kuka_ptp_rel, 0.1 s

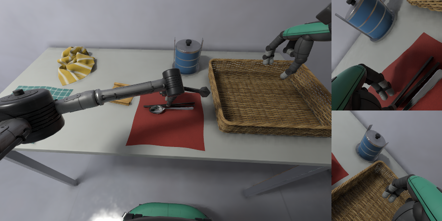R joints 86 79 -66 117 -100 69 -156, 488 -286 242, 0 0 -100, 96 26 0, 51, tips 15 14 124, 24 80 125, 6 80 126, -10 40 66, -22 39 60. L joints 69 21 -82 93 27 -84 66, 536 16 27, 1 18 -98, -100 5 0, 14, tips 15 -32 124, 24 -61 126, 6 -61 126, -10 -41 65, -21 -39 59. Torso joints 263. Base. Head 3 46. Camera 124 4 490, 62 4 -79, 5 -100 -1

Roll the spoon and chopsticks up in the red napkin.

R: GRIP(51.1)
L: GRIP(14.5)
